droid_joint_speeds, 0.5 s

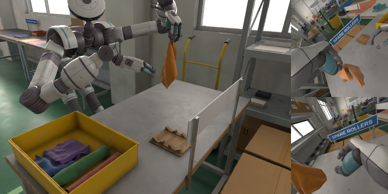R joints 80 46 -36 122 53 -61 90, 744 -67 1103, 17 82 -55, 98 -20 0, 31, tips 21 32 153, 30 83 155, 6 84 154. L joints 133 50 -71 105 82 -88 39, 731 175 1243, -2 1 -100, -96 28 2, 0, tips 22 -52 151, 29 -69 154, 6 -65 152. Torso joints 388. Base. Camera 1429 -954 1465, -57 71 -42, 78 63 1

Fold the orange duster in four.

[0.06, -0.02, -0.01, -0.07, 0.13, 0.01, -0.13, 0.74, 0.000, 0.000, 0.000, 0.000, 0.000, 0.000, 0.000, 0.000, 0.000, -0.03, 0.01, 0.05, -0.12, 0.29, 0.10, -0.61, 1.00, 0.000, 0.000, 0.000, 0.000, 0.000, 0.000, 0.000, 0.000, 0.000, -0.004, 0.000, 0.000, 0.000]
